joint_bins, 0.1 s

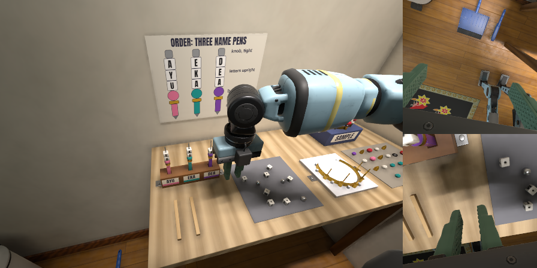R joints 141 45 -106 112 101 -83 69, 479 -201 110, 0 0 -100, -8 -100 0, 21. L joints -1 125 42 98 119 -89 30, 489 381 245, 0 0 -100, 0 -100 0, 110. Torso joints 328. Base. Head -18 36. Camera 222 -27 464, 77 -25 -59, -31 -95 0

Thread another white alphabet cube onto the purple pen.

127 142 125 137 123 127 125 49 128 128 128 128 128 128 128 255 128 128 128 128 128 128
